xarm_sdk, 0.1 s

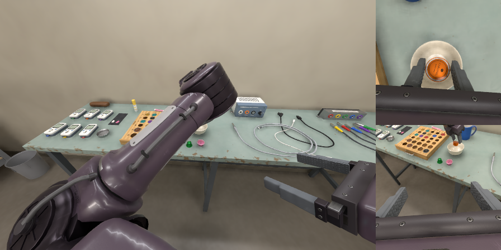R 367 -19 294, 33 80 -50, 92 -38 -1, 110. L 661 380 95, 36 9 -93, 26 -97 0, 44. Camera 125 53 520, 63 49 -60, 61 -79 0
right.set_servo_cartesian([366.7, -19.2, 294.3, -178.4, -60.1, 66.0])
right.set_gripper_position(850)
left.set_servo_cartesian([660.9, 380.2, 94.5, 179.8, -22.0, 15.1])
left.set_gripper_position(338)

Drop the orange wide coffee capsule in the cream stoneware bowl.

right.set_servo_cartesian([366.4, -19.5, 294.3, -178.5, -60.2, 66.1])
left.set_servo_cartesian([660.6, 380.7, 91.6, 179.8, -22.1, 15.1])
left.set_gripper_position(310)
